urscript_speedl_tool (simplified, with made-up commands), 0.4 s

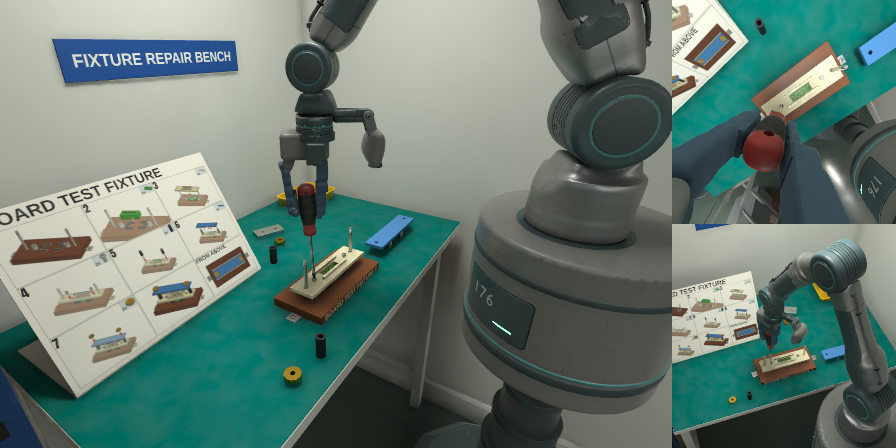R -38 280 647, -1 100 0, 100 1 8, 30. Base. Camera 483, 0 43 90, 100 0 0

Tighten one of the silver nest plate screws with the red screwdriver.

speedl(in_tool([-0.012, -0.001, 0.000, 0.01, 0.00, 2.02]), a=5)
rq_move(195)
set_base([0.000, 0.000, 0.000])
